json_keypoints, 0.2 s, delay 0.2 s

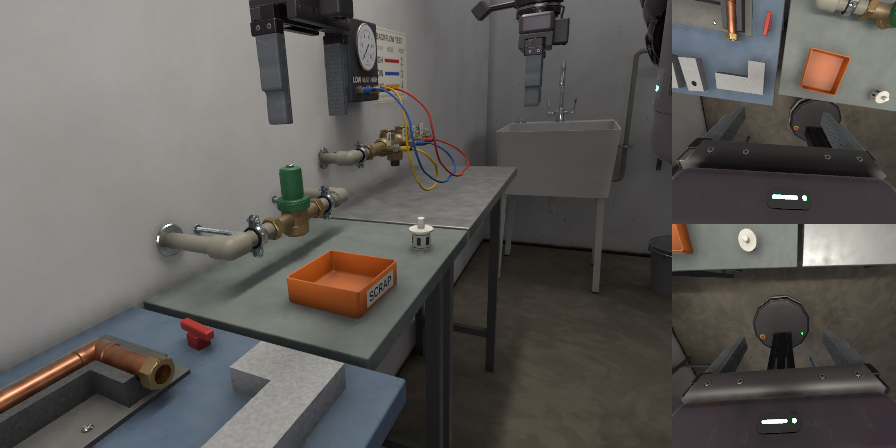R 306 -50 254, 0 0 -100, 0 -100 0, 110. L 497 363 270, 0 0 -100, 0 -100 0, 110. Base. Camera 282 756 278, 43 -86 -28, -90 -43 -7
{"right": {"points": [306.0, -49.6, 374.4, 305.7, 15.3, 254.4, 305.6, -114.7, 254.5]}, "left": {"points": [497.0, 363.4, 389.5, 496.5, 298.4, 269.5, 496.5, 428.4, 269.5]}, "base": [0.0, 0.0, 0.000]}

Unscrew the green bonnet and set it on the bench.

{"right": {"points": [304.5, -47.7, 375.0, 304.2, 17.2, 254.9, 304.2, -112.8, 255.1]}, "left": {"points": [495.5, 365.5, 389.8, 495.1, 300.4, 269.9, 495.1, 430.4, 269.8]}, "base": [74.4, 79.2, 0.002]}
